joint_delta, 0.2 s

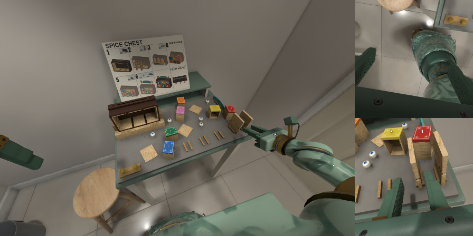R joints -51 44 34 135 41 -28 -153, 368 -419 919, 88 7 -47, 8 -100 1, 32. L joints 146 70 -109 136 161 -119 107, 307 274 1125, 0 0 -100, 0 -100 0, 110. Torso joints 312. Base. Head -16 48. Camera 152 -21 1346, 64 -18 -74, -27 -96 0

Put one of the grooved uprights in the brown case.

R562521453466486485517500 L499499500499499500500500 B500500500 E501500
